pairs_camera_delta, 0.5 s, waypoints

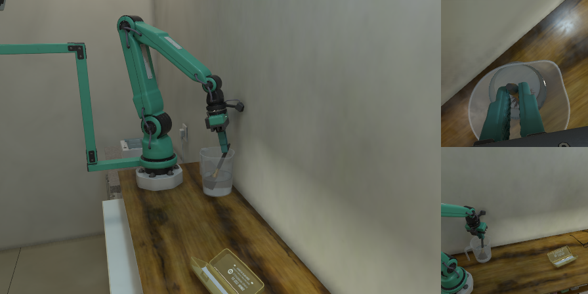R 15 4 1294, 19 95 23, -15 26 -95, 11. Camera 565, 0 -95 -31

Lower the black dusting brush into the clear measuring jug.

position x=+0 y=+7 z=+1 rotation rx=+0.0 ry=+0.0 rz=+0.1 grip=-11
